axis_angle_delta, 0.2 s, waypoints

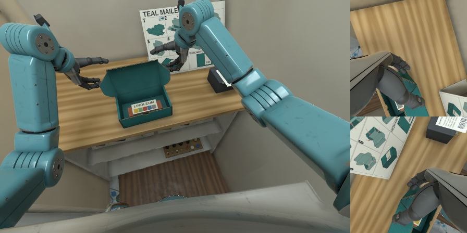R 619 -27 1043, 33 80 -51, 13 -57 -81, 78, tips 15 0 124, 21 93 125, 4 94 125. L 577 194 1045, 60 -62 -51, 9 -58 81, 77, tips 15 -1 124, 21 -93 125, 4 -93 125. Base. Head -8 57. Camera 123 -9 1395, 55 -8 -83, -14 -99 0

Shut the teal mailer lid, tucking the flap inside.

right position: -0.9 1.2 0.0; rotation: -0.57 0.06 -0.82 2.1; gripper: 7.8; thumb: 0.0 0.0 0.0; index: 0.0 0.0 0.0; middle: 0.0 0.0 0.0
left position: -0.5 -1.6 -0.1; rotation: 0.57 0.21 0.79 2.1; gripper: 7.8; thumb: 0.0 0.0 0.0; index: 0.0 0.0 0.0; middle: 0.0 0.0 0.0
base: 0.0 0.0 0.0
head: 0.2 0.0
